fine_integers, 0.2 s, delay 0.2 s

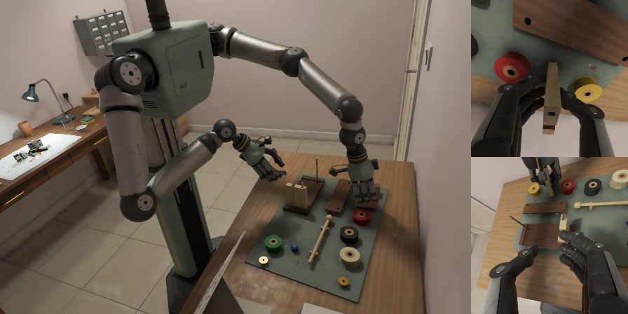R 420 5 159, 62 32 -72, 20 -95 -24, 32, tips 0 -26 145, 23 24 147, 0 24 147, -23 24 147. L 696 81 58, 23 5 -97, -23 97 0, 12, tips 0 18 144, 23 -12 146, 0 -12 146, -23 -12 146. Base. Camera 814 -812 762, -49 71 -51, 86 49 -15
41980,495,15901,-26602,-1578,-9798,3178,0,-2570,14497,2303,2400,14659,0,2378,14693,-2303,2367,14671,69621,8123,5842,-3360,28866,331,1230,0,1759,14442,2303,-1240,14628,0,-1240,14629,-2303,-1241,14629,0,0,0

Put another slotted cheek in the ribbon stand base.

41099,151,16330,-25559,-2043,-9590,3230,0,-2582,14492,2303,2408,14654,0,2386,14688,-2303,2376,14666,69714,8246,7204,-3374,28867,325,0,0,238,13798,2303,-492,14331,0,-492,14332,-2303,-492,14332,-2,-8,-2
